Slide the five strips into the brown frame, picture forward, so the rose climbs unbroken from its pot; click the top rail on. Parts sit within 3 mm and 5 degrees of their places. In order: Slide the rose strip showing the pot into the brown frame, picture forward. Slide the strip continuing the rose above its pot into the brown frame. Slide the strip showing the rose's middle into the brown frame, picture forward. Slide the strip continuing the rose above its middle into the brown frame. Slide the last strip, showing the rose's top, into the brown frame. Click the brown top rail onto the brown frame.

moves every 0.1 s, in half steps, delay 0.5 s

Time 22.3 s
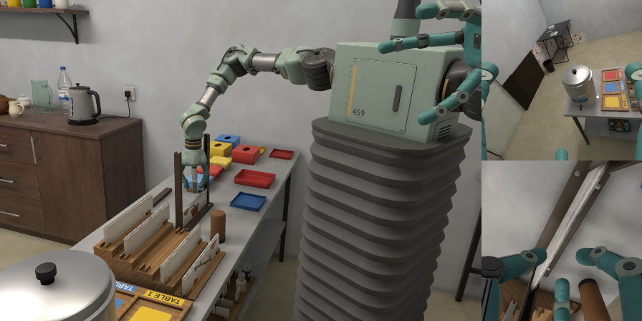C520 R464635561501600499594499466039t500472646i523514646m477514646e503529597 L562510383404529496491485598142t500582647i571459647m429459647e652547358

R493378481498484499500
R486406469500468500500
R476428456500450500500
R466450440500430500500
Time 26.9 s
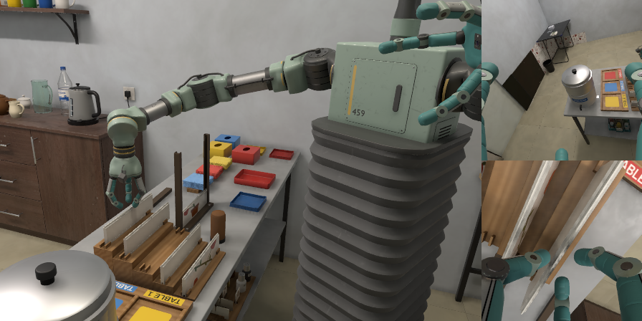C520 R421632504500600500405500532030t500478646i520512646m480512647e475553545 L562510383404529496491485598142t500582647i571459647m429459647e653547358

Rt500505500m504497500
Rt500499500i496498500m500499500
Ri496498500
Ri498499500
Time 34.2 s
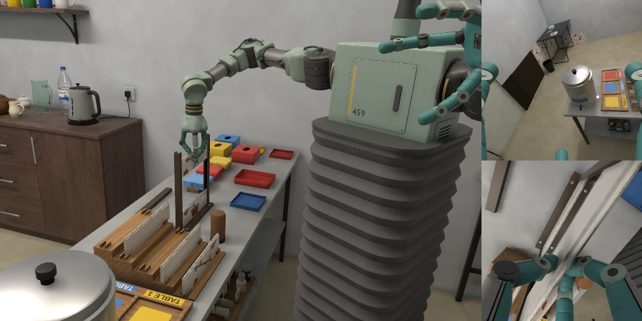C520 R464616563500600499595500468004t500488645i505507642m496507643e512526603 L562510383404529496491485598142t500582647i571459647m429459647e652547358

R504566502
R504548500
R504534502
R503520499
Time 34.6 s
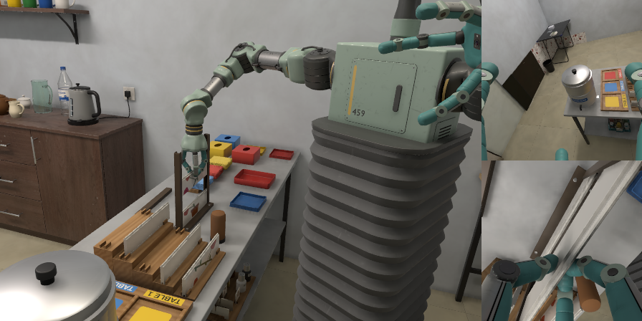C520 R464633563500600499595500468004t500488645i505507642m496507643e505530598 L562510383404529496491485598142t500582647i571459647m429459647e652547358

hold
hold
hold
R502500501
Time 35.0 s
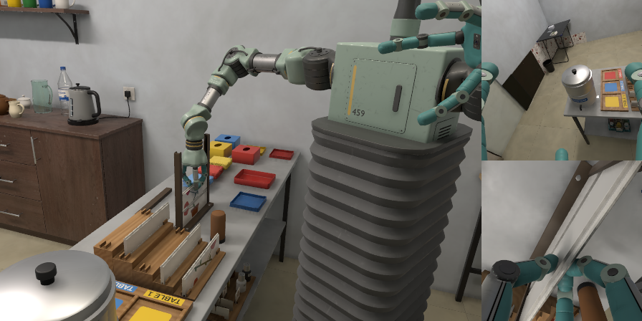C520 R464644563500600499595500468004t500488645i505507642m496507643e500533594 L561510383404529496491485598142t500582647i571459647m429459647e652547358

hold
Rt500529480i473480473m529479471
R502498501t500511495i489492493m511492492
R502496501t500499500i501500500m499500500
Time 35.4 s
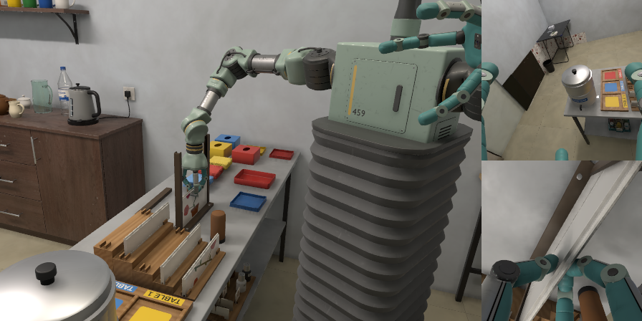C520 R464646563500600499595500468004t500488645i505508642m496508643e499533593 L562510383404529496491485598142t500582647i571459647m429459647e652547358

Rt500498500i501501500m499501500
Rt500497500i502501500m498501500
Rt500498499
hold
R503496499
Rt500501500
R503492499t500497501i505502501m494502501
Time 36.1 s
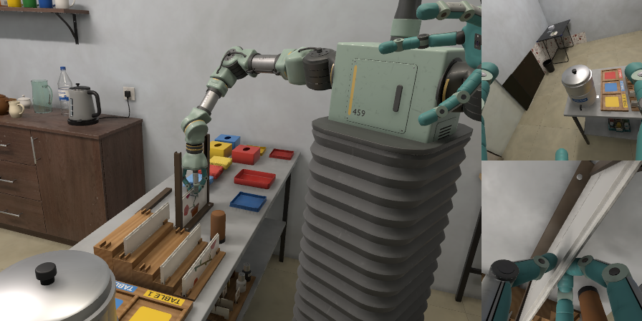C520 R464646563500600499595500468009t500485646i507509643m494509644e499533593 L562510383404529496491485598142t500582647i571459647m429459647e652547358

R503472499t500490501i512505502m487505501
R501442498t500489501i514504503m486505502
R502402496m489503502
R501368494i507501501m493501501
R500346491e562472547
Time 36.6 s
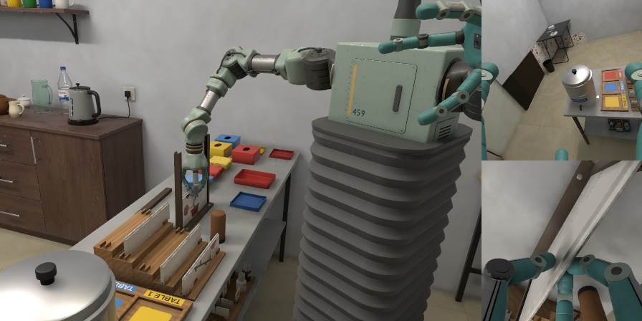C520 R464645563500600499595500468012t500484645i509509643m492510644e499533593 L562510383404529496491485598142t500582647i571459647m429459647e652547358

R502338492e560478541
R500336491
R502338492500498500500
R500356487501492498500i501501501
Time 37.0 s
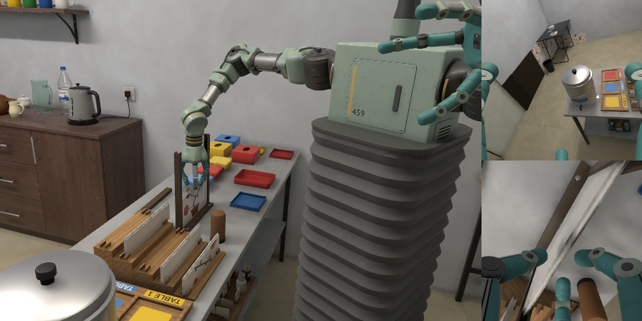C520 R464633562500600499595500468037t500473646i522513646m478514646e505529598 L561510383404529496491485598142t500582647i571459647m429459647e652547358

R501380478501482498500
R501408461501466498500
R502430444500448500500
R501454426500430500500
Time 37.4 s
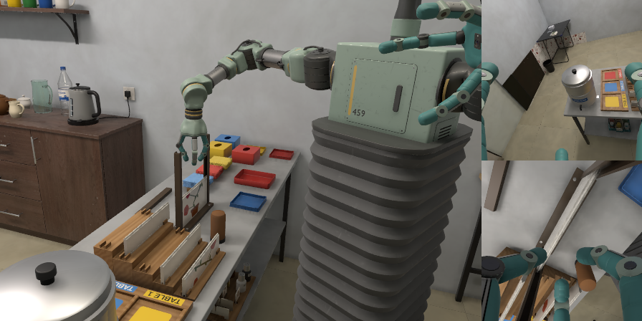C520 R463608561499600499595501468039t500473646i524514646m476514646e514525604 L562510383404529496491485598142t500582647i571459647m429459647e652547358

R503472413500416500500
R504486407500410500500
R504492407500408500500
R504496407499408502500
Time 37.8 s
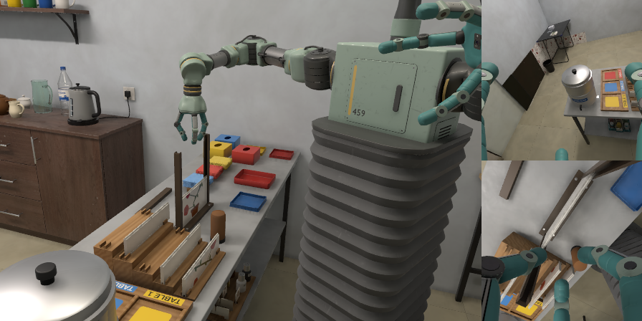C520 R463592556500600499598500483040t500473646i525514647m476514646e514523604 L562510383404529496491485598142t500582647i571459647m429459647e652547358

R503498409497408501500
R503498404500404500500
R504500401500400500500
R505508399500396500500
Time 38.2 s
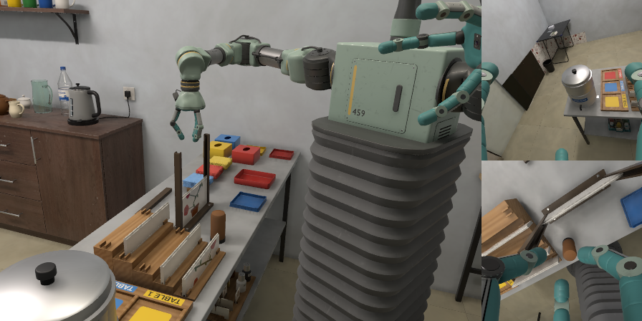C520 R463588542500600500596500529040t500473646i525514647m476514646e505524598 L562510383404529496491485598142t500582647i571459647m429459647e652547358

R507516400500396500500e435530426
R510526403499398502500
R512534408499402502500
R516548417497408501500
